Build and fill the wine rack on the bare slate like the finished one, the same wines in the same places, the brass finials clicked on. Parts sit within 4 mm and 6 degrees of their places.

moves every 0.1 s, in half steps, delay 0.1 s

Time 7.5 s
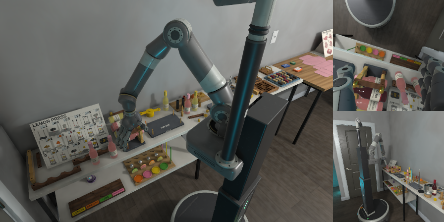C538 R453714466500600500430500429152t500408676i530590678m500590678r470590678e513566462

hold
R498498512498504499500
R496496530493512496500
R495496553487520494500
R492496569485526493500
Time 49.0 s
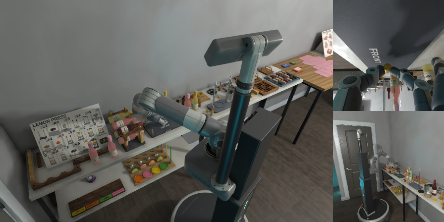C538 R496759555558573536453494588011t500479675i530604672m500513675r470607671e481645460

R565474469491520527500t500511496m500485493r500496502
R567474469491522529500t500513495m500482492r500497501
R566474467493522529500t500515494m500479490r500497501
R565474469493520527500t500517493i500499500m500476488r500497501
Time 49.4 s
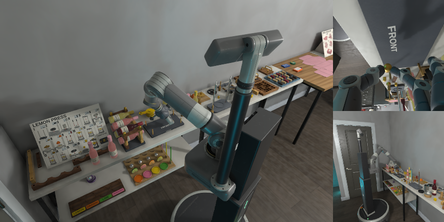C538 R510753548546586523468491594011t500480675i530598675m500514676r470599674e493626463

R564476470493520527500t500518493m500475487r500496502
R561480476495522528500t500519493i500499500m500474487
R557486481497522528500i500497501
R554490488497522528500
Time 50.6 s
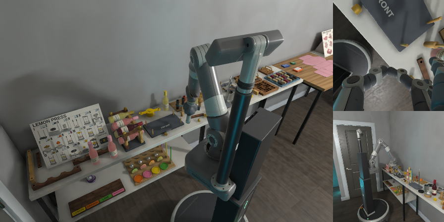C538 R539749543494599514520488597003t500485675i530613667m500511676r470611668e543598479

Ri500509493r500514489
hold
Rt500499500
Ri500505495
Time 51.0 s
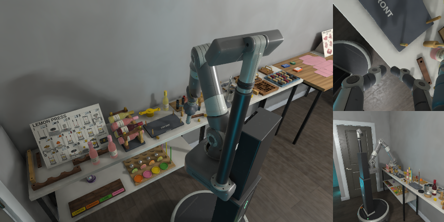C538 R539749543494599514520487597008t500483676i530620661m500515678r470623658e544598479

Ri500504496
Ri500504496
Ri500503497
hold
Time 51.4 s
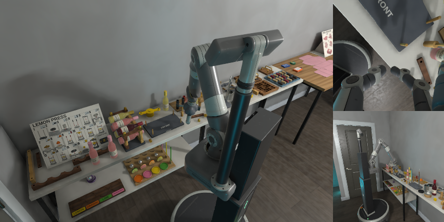C538 R539749543494599514520487597009t500483676i530621661m500515678r470625657e544598479

hold
Ri500503497
hold
R501500498500502500500t500496500i500503497m500505500
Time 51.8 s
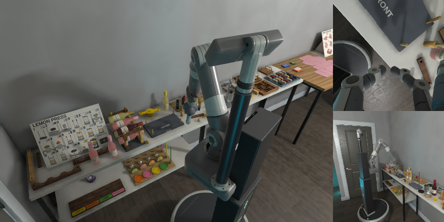C538 R539749543494599514520487597009t500483676i530619662m500515678r470625657e544598479

R495498490499508497500t500487500i500503497m500513500
R489496482499518496500i500503497
R482496471498526493500
R480496464496532492500i500505496
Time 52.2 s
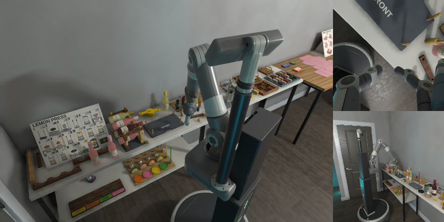C538 R538749540497599514529487595031t500472676i530616664m500526678r470625657e541598477

R478496463494534492500
R476496463494536492500i500506495
R476498463492536491500i500505496
R478498463492536491500i500504496
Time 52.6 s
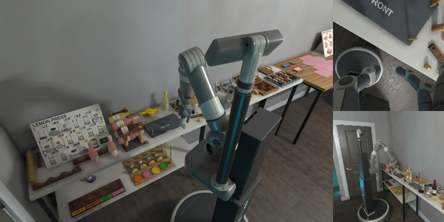C538 R532748530507599508556489582035t500470676i530622660m500528678r470625657e527599466

R480496464492536491500i500503497
R478496463492536493500
R478498463491534495500
R478498463491534495500
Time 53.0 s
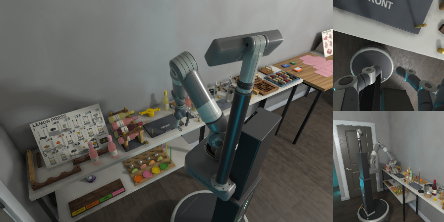C538 R528747523513599501574490567035t500470676i530624657m500528678r470625657e520601461

R480498464491536495500
R478498465491536495500
R476498469490536497500
R475500473490534499500
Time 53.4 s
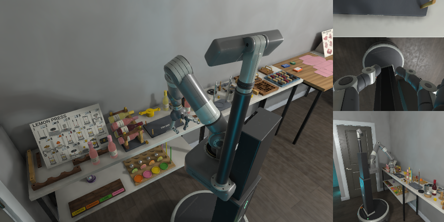C538 R523746514515598489591490541035t500470676i530624657m500528678r470625657e513604456

R475500475490534499500
R473502479490536499500
R470502482489536501500
R469502486489536501500
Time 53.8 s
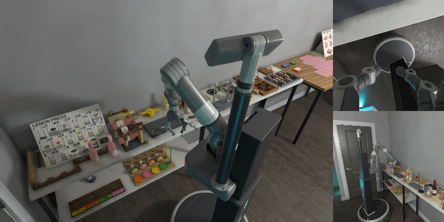C538 R517747510512597480598491519035t500470676i530624657m500528678r470625657e510607456

R468504488489536501500
R465506491489534503500
R464508495491534503500
R463508498491536503500
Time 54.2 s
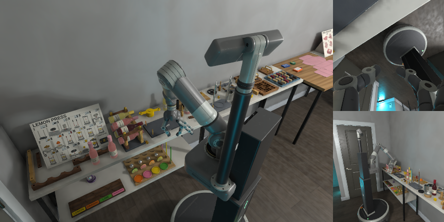C538 R509748507503595469599493489035t500470676i530624657m500528678r470625657e506611460

R460508502491536503500
R458508505492536506500
R458510507492536506500
R458510507492536506500
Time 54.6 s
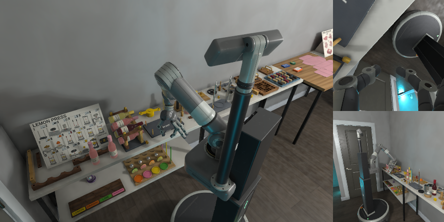C538 R500749508493593464594494465035t500470676i530624657m500528678r470625657e503614463

R455512509492534506500
R455512509493536508500
R457512509493536508500
R458510507493536508500
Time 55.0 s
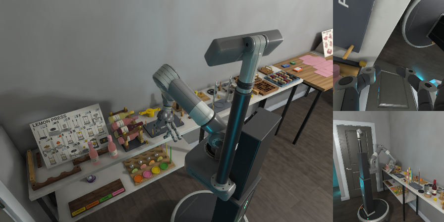C538 R490752509478590462581495441035t500470676i530624657m500528678r470625657e501619467

R456510507495536509500
R456510507495536509500
R456510507497536510500e485514493
R458512507497536510500
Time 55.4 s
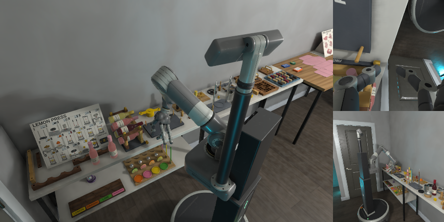C538 R480754511463586466562496422035t500470676i530624657m500528678r470625657e499622468

R461512504498532508500
R467510504498528508500
R476516503498520506500
R487522500499510502500
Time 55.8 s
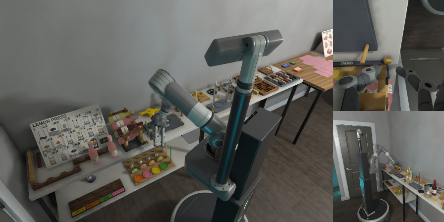C538 R471757512451583474542497409035t500470676i530624657m500528678r470625657e495624466

R496516501501504503500
hold
R502500501500500500500
hold
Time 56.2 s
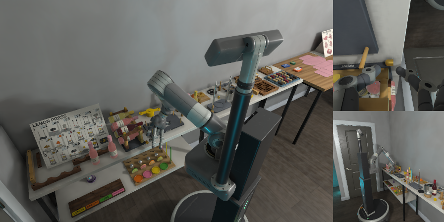C538 R470760513449583476540497408035t500470676i530624657m500528678r470625657e494627467

hold
R494512494500498500500t500501500
R487526489500494500500
R483534488500494500500
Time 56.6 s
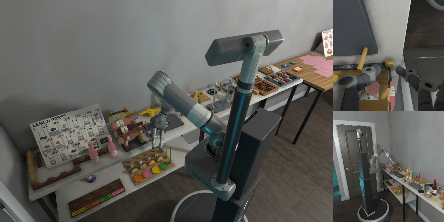C538 R469763511450583474542497409034t500470676i530624657m500528678r470625657e492629467

R484530491500494500500
R488522492
R491516495
Rt500499500
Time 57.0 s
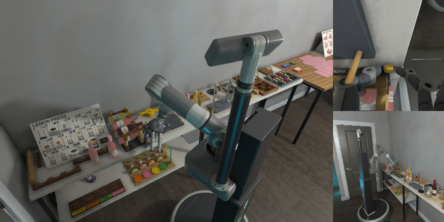C538 R466767510450583474544498410033t500472675i530624657m500528678r470625657e490632468

R497510495t500503500m500496500
Rt500503501m500490500
R497510495t500499501m500499500
Rt500503500i500498502m500496499r500497502
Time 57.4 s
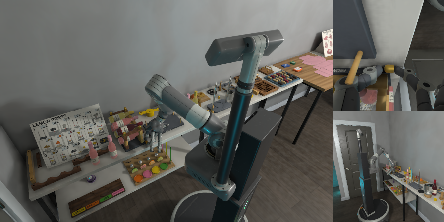C538 R466767510450583474543498410025t500473675i530624657m500522678r470625657e490632468

Rt500507499i500493506m500492497r500493506
Rt500509498i500493506m500489496r500493506
Ri500492506m500492497r500492506
Ri500492506r500492506
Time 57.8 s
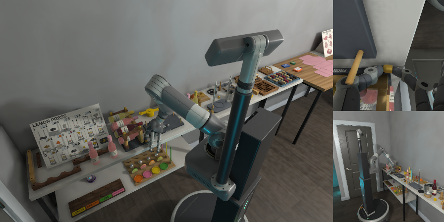C538 R466767510450583475543499410018t500476675i530617663m500517676r470617663e490632468

Ri500492506m500495499r500492506
Ri500492505r500492505
R502506494i500492505r500492505
R507496498i500492505m500494498r500492505
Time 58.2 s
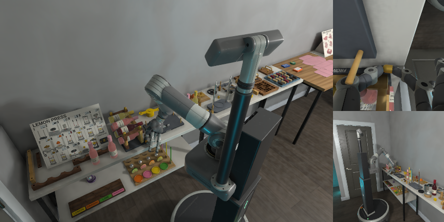C538 R466767510450583474544499410018t500476675i530608669m500517676r470608670e490632468

R514482502499498497500t500507499i500492505r500492505
R517464512501494496500t500505499i500493503m500495498r500493504
R518450516503488490500t500503500i500497501m500498500r500497501
R516444522504480487500i500500499m500499500r500501499
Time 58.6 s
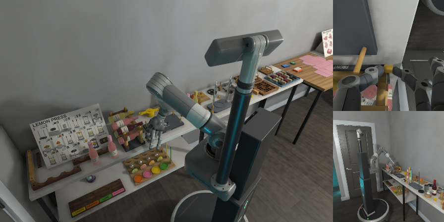C538 R469762512453584473547498412018t500477675i530599675m500518676r470599675e492629467

R515442526507472484500t500503499i500503499m500497499
R516456528509468484500t500503499i500501500m500495498r500501499
R513474530510466489500t500505499i500498501m500494499r500498501
R513486532508466490500t500501501i500524483m500502502r500525483
